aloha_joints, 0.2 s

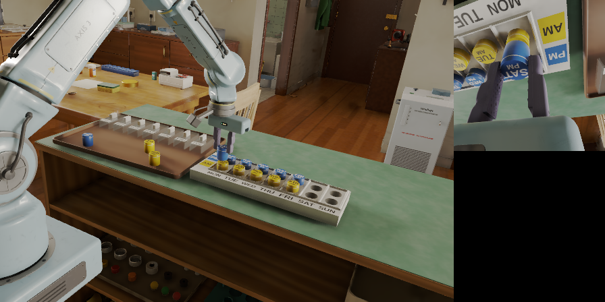R joints 6 39 -13 99 -2 51 -33, 573 -140 94, 1 0 -100, 9 100 0, 29. Torso joints 487. Base. Camera -247 -546 469, 83 39 -39, 45 -89 8
[0.110, 0.672, -0.228, 1.722, -0.028, 0.891, -0.584, 0.40, 0.487, 0.000, 0.000, 0.000]

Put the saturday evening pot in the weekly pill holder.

[0.215, 0.717, -0.214, 1.624, -0.056, 0.951, -0.691, 0.35, 0.487, 0.000, 0.000, 0.000]
